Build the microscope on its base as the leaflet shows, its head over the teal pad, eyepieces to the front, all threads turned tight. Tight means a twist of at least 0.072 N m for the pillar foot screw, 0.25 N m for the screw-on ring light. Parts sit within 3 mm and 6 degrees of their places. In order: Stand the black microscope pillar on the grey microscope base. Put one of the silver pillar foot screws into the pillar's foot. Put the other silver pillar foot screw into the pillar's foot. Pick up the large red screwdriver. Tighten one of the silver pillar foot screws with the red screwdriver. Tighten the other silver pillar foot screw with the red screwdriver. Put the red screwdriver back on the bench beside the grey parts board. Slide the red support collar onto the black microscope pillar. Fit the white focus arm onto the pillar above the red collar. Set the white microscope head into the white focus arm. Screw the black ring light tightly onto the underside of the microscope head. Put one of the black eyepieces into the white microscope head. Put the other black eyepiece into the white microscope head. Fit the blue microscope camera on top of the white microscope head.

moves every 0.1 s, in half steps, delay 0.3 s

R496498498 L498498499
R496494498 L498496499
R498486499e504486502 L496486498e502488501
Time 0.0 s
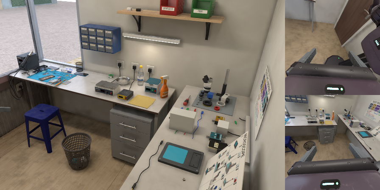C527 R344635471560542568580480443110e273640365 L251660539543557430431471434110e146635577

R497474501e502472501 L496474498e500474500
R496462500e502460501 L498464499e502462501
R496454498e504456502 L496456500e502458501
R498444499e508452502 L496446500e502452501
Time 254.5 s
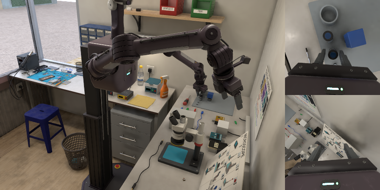C527 R592602439544589515533500406076e487552442 L630714668525594524570500429046e550607647

hold
hold
hold
hold
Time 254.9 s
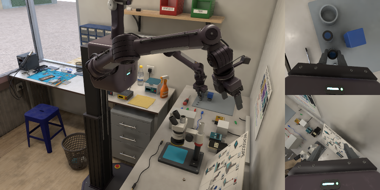C527 R592602439544589515533500406076e487552442 L630715668525594524570500429029e550607647

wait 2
L496478498500502500500
L495460493499506502500
L487456469500522504500
L475460438504542506500
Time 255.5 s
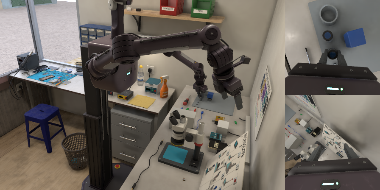C527 R592602439544589515533500406076e487552442 L630714668525594524570500429029e550607647

L464460415506552505500
L460458402506552505500
L458456396505552507500
L457454394505554507500
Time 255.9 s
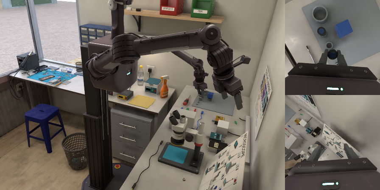C527 R592602439544589515533500406076e487552442 L627705659527594520552503415029e545600653

L456454395504554504500
L455454397504554504500
L452452398507554504500
R496498500 L454450399507554504500
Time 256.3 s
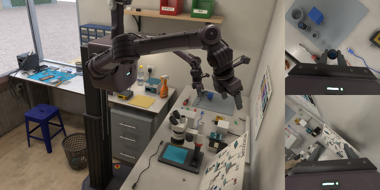C527 R592602439544589515533500406076e487552442 L617696636530595513513509401029e538596659

L455450402507554504500
L454450403507554504500e521492486
L453450405508554502500e525488481
L453450407509554500500
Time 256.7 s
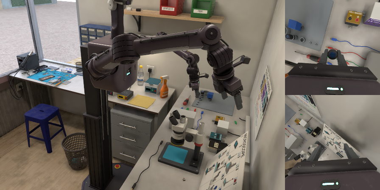C527 R592602439544589515533500406076e487552442 L607685614532595505472514405029e536594661

L450450408509552500500
L452448409509552500500
L452448409509554500500
L452450409509554500500e546480453
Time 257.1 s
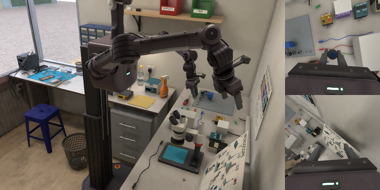C527 R592602439544589515533500406076e487552442 L597674593532595498436520426029e540592659

L451450411508552497500e548466448
L448450412509552496500e546446444
L446450411509554496500e542430434
L447450413509554496500e533424429
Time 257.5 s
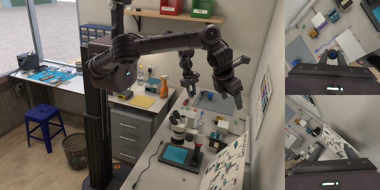C527 R592602439544589515533500406076e487552442 L587663573530595492412525460029e548589651

L447452413507552495500e524420425
L445454412506552492500e520432423
L444456412506554492500e517450421
L442458411506554492500e514460418
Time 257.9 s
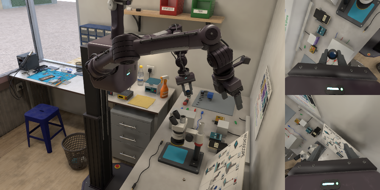C527 R592602439544589515533500406076e487552442 L575652554530594486405530501029e557575637

L442462406504552491500e507454414
L440466405504552488500e495444412
L438472404504554488500e490454412
L437478402502554487500e492472413
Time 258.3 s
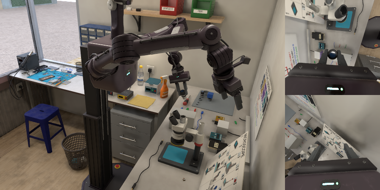C527 R592602439544589515533500406076e487552442 L563643534529593479415535540029e560561619

L439492403500552487500e496492413
L445506408497550487500e500512420
L461518429498540490500e505522440
L482524455496528494500e505522462
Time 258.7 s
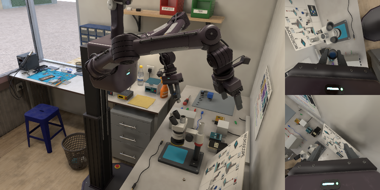C527 R592602438544588515533500406076e487552442 L548638509527591469446541574029e558551594

L493518479497516496500
L497506496498508499500
L496500503
hold
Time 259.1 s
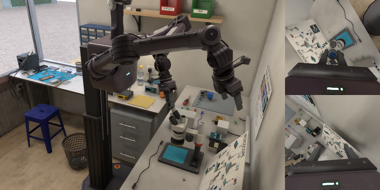C527 R592602438544588515533500406076e487552442 L542643497524589462467544583029e558554584

hold
hold
hold
hold
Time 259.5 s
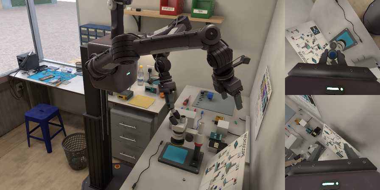C527 R592602439544588515533500406076e487552442 L542643497523589461468545584029e558554584

L499498506
L500500509
hold
hold
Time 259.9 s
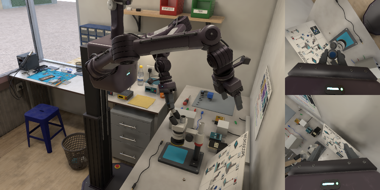C527 R592602438544588515533500406076e487552442 L542643497523589461468544584029e558554584

hold
hold
hold
hold
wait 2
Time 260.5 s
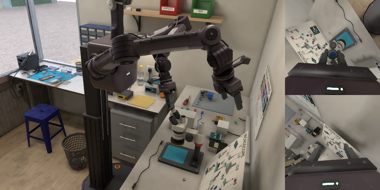C527 R592602438544588515533500406076e487552442 L542643497523589461468544584029e559555585

L483506494
L470514485499500497500
L475518483
L487518489
L498514495
L506512501
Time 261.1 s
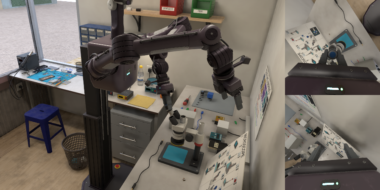C527 R592602439544588515533500406076e487552442 L538646495524589461469545584029e558555581

L508512502
L506510501
L505510498
L507510499
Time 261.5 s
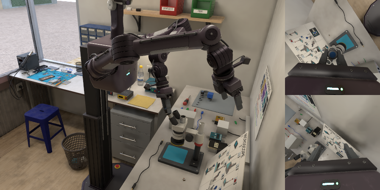C527 R592602438544588515533500406076e487552442 L539649493524589461469545584029e558557577

L507510499
L506510501
hold
L499500502
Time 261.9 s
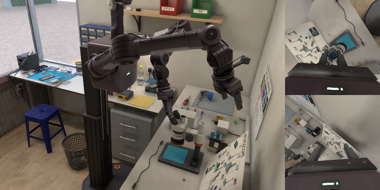C527 R592602438544588515533500406076e487552442 L540652492524589461469545584029e558559577

hold
hold
L498498504
L498498504500500500513
hold
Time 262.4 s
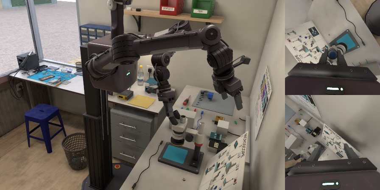C527 R592602438544588515533500406076e487552442 L541653492524589461469545584029e559560576

hold
hold
hold
hold
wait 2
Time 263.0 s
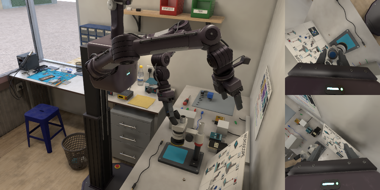C527 R592602438544588515533500406076e487552442 L541653492524589461469545584042e559560577

L494480513
L488460523
L487446536500506500500
L488442550504512502500
L489442566505516503500
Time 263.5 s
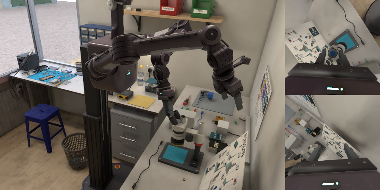C527 R592602438544588515533500406076e487552442 L540650493524589461469545584042e559559577

L490444573508520502500
L494456562506518501500
L495468542504512502500
L496484522
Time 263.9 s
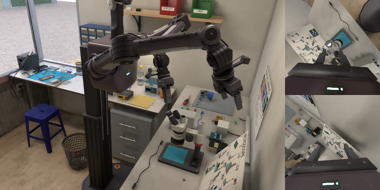C527 R592602438544588515533500406076e487552442 L538638505519590461477542587042e558553591

L496494507
hold
hold
hold
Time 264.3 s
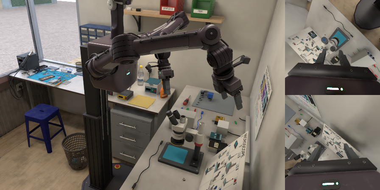C527 R592602439544588515533500406076e487552442 L538632513516591462483540590042e558551604

hold
B501504500
B506516499
B511530497
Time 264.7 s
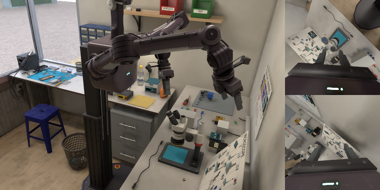C527 R592602438544588515533500406076e487552442 L538632513516591462483540590042e558551603

B515539496
B515540497
B512533498
B507518499
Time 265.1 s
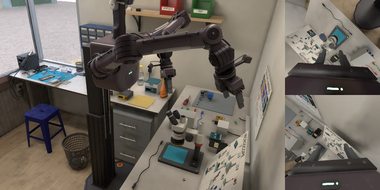C527 R596602443545588515532500405076e491552447 L543632518516591463484540590042e563551609

hold
hold
hold
hold
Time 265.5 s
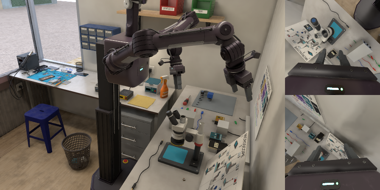C527 R609602456543589514532499405076e501552458 L555632530515591461483541590042e573551618

hold
hold
hold
hold
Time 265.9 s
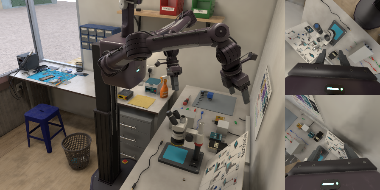C527 R605602452544588515532500405076e500552457 L551632526516591463484540590042e573551618

hold
L496498498500498500500
L507502513501484503500
L518508527502466505500
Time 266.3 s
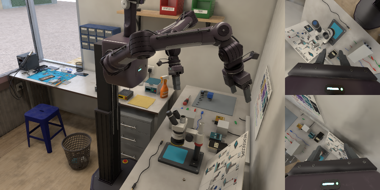C527 R606602453544589515532500405076e501552457 L552632528515591462484540590042e573551618

L529514541501456507500
L537518552500450509500
L539522557499448511500
L540524558497446510500
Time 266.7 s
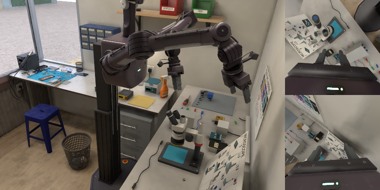C527 R606602452544588515532500405076e500552457 L555633531519592466467538586042e573551618

L542526559498446508500
L541528561498448508504e502520541
L539528560496448509500e496514545
L539528560494448508500e489506544
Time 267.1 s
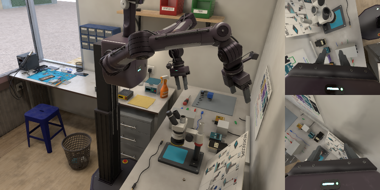C527 R606602453544588515532500405076e500552457 L564639543524593474433535565042e575555626

L541526561495448506500e490510542
L539528560495448506500e496524540
L539528560493446505500e496530543
L539528560493446505500
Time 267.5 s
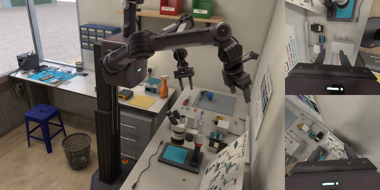C527 R606602453544588515532500405076e500552457 L574645556527594481411532532046e574558636

L538528559491448504500
L537530561492448503500
L536530563493448501500
L536528563493448501500
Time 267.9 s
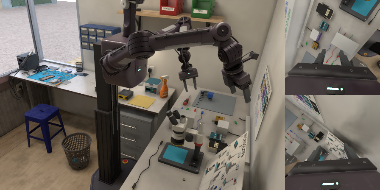C527 R606602453544589515532500405076e500552457 L585653570529595488405527486046e571566649

L536528563492448503500
L536530563491446500500
L535530564492446498500
L534530566494448499500
